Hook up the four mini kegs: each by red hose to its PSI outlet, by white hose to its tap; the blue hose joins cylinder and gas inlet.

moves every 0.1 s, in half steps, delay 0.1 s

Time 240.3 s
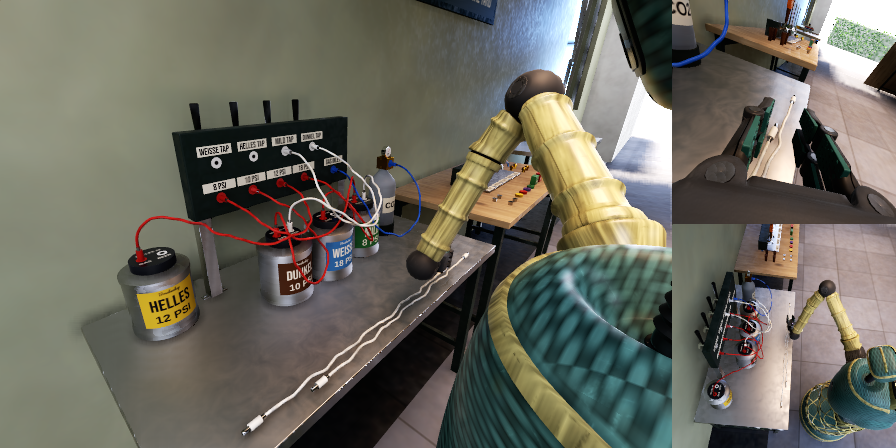C523 R594636494553531579583500444045e614508444

R512554542500528500500e481560536
R510548535498524501500e481554529
R505532525500516500500e487536518
R501512511500508500500
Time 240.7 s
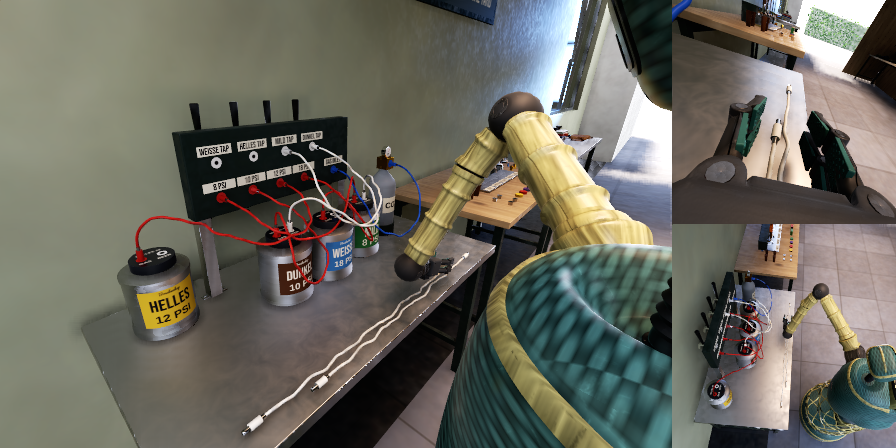C523 R596647502566531568572500430055e610519451

R501502502
hold
hold
R508506507500496500465
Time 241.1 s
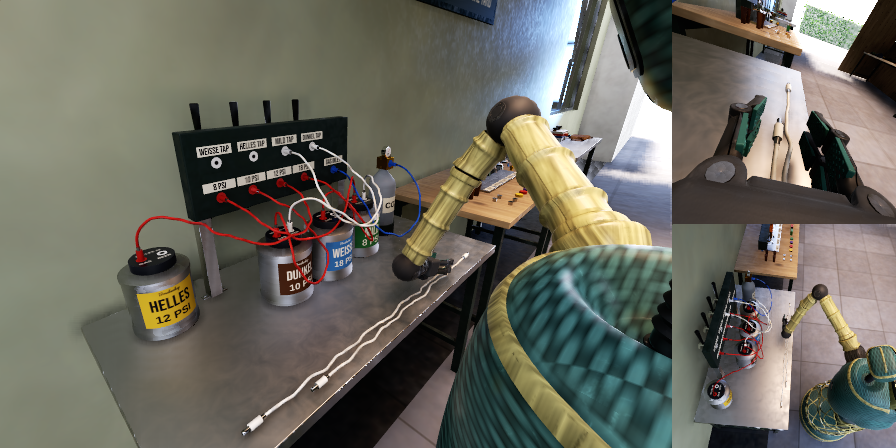C523 R596648502568531567570500429055e609522452

R515514515502492499500
R515518515
R509520509500496500500
R505520504e505518509
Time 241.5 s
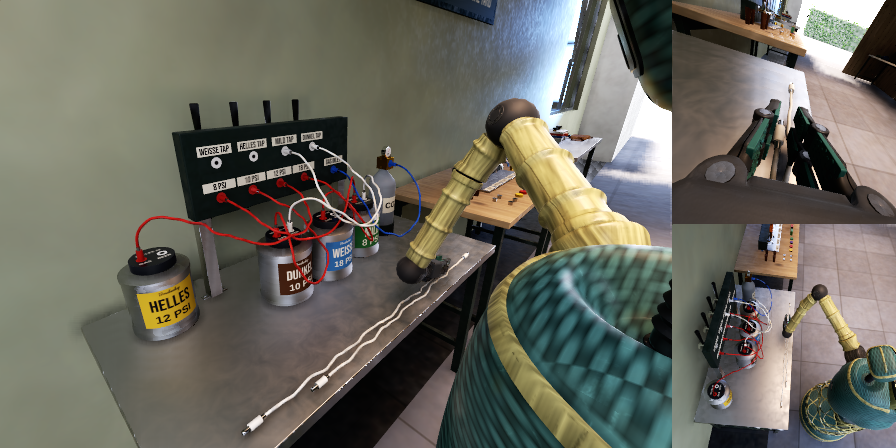C523 R599651505565531569573500431020e609523453

R504518503
R504514503
R504514503498500501479
R504514503499500503500
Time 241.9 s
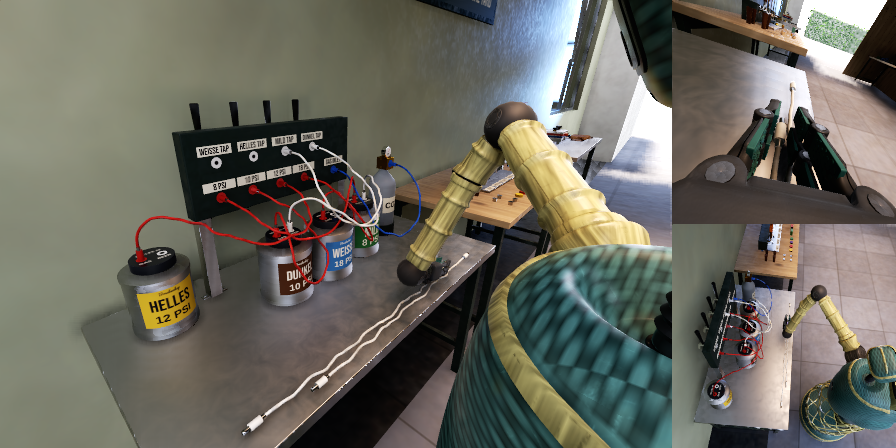C523 R599652505565530570573499432020e609525454

hold
hold
hold
hold
R499502503500500500500
